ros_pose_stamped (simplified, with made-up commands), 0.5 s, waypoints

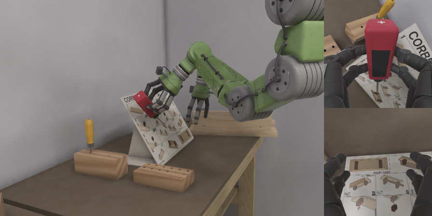R 522 -301 138, 17 0 -98, -3 100 0, 112, tips 18 -64 147, 18 64 147, -18 63 147, -18 -64 146. L 594 -8 238, 67 27 -69, 70 -55 46, 34, tips 18 28 142, 18 -22 141, -18 -22 140, -18 28 143. Base. Camera 32 937 420, 47 -87 -17, -88 -47 -4
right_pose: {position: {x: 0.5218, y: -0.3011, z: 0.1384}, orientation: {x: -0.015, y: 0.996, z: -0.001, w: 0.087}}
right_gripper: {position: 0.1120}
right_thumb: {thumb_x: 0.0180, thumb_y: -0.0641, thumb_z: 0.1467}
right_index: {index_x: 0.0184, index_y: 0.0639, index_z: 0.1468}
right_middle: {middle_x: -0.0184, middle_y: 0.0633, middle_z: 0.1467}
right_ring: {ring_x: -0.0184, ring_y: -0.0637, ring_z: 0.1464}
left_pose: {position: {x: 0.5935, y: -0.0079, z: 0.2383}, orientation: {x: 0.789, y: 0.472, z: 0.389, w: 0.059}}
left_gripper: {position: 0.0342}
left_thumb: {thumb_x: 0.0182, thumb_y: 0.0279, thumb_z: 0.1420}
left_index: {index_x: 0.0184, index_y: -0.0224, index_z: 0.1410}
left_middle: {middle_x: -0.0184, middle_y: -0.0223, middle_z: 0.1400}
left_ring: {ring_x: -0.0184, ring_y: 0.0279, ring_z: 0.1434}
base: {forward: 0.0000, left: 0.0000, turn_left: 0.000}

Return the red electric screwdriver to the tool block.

right_pose: {position: {x: 0.5216, y: -0.3011, z: 0.1382}, orientation: {x: -0.015, y: 0.996, z: -0.001, w: 0.087}}
right_gripper: {position: 0.1122}
right_thumb: {thumb_x: 0.0181, thumb_y: -0.0642, thumb_z: 0.1467}
right_index: {index_x: 0.0184, index_y: 0.0644, index_z: 0.1467}
right_middle: {middle_x: -0.0184, middle_y: 0.0637, middle_z: 0.1466}
right_ring: {ring_x: -0.0184, ring_y: -0.0630, ring_z: 0.1471}
left_pose: {position: {x: 0.6021, y: 0.0499, z: 0.2710}, orientation: {x: 0.811, y: 0.359, z: 0.461, w: 0.013}}
left_gripper: {position: 0.0189}
left_thumb: {thumb_x: 0.0184, thumb_y: -0.0242, thumb_z: 0.1089}
left_index: {index_x: 0.0174, index_y: 0.0376, index_z: 0.0900}
left_middle: {middle_x: -0.0189, middle_y: 0.0357, middle_z: 0.0905}
left_ring: {ring_x: -0.0189, ring_y: -0.0376, ring_z: 0.0859}
base: {forward: 0.0001, left: 0.0002, turn_left: 0.000}
